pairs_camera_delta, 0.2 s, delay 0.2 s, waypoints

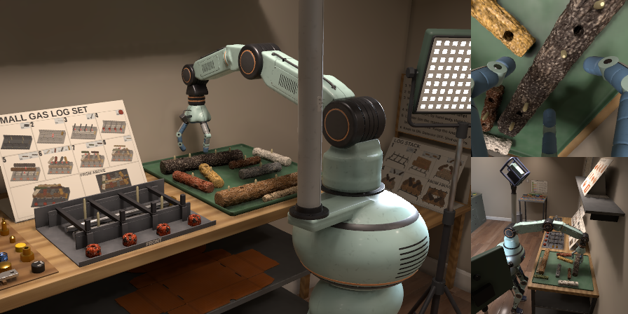R -130 -35 1958, 2 98 22, -55 -17 82, 85, tips 0 -50 146, 43 25 146, -44 25 146. Base. Camera 636, 3 -95 -30

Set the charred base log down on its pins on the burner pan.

position x=+0 y=+13 z=+10 rotation rx=+0.5 ry=+0.3 rz=+0.3 grip=+1 thumb thumb_x=+0 thumb_y=+0 thumb_z=+0 index index_x=+0 index_y=+0 index_z=+0 middle middle_x=+0 middle_y=+0 middle_z=+0 | base forward=+0 left=+0 turn_left=+0.0
